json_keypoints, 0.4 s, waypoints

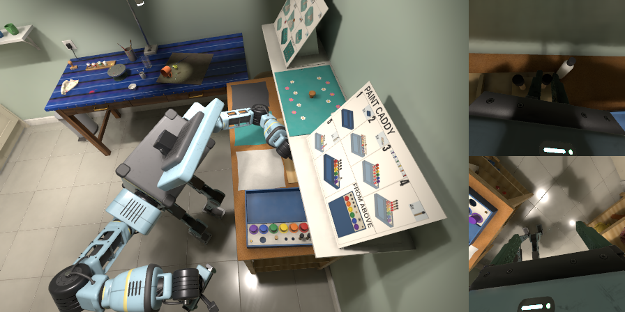R 469 -334 233, 0 0 -100, 0 -100 0, 110. L 648 374 93, 71 27 -65, 34 -94 -2, 19. Base. Camera 672 -261 1127, -35 41 -84, 87 48 -12
{"right": {"points": [469.0, -333.9, 353.4, 469.1, -268.9, 233.4, 469.0, -398.9, 233.4]}, "left": {"points": [562.3, 341.4, 171.1, 654.0, 355.5, 92.6, 641.1, 391.9, 93.5]}, "base": [0.0, 0.0, 0.000]}

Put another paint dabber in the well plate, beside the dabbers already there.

{"left": {"points": [562.1, 342.5, 175.3, 652.8, 358.6, 96.7, 642.4, 388.8, 97.4]}, "base": [0.3, 0.1, 0.000]}
